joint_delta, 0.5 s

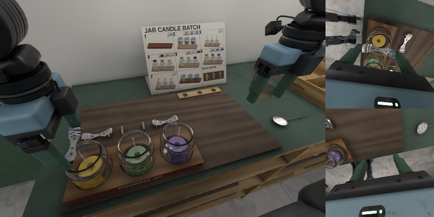R joints 140 69 -81 116 110 -112 51, 407 -352 196, 0 0 -100, 0 -100 0, 71. L joints 142 34 -87 114 -68 97 -8, 415 114 173, -1 1 -100, 100 0 -1, 95. Torso joints 358. Base. Head -16 42. Camera 211 -23 405, 71 -20 -68, -28 -96 0

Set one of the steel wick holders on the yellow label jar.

L497494500499497496504489 B500500500 E501500
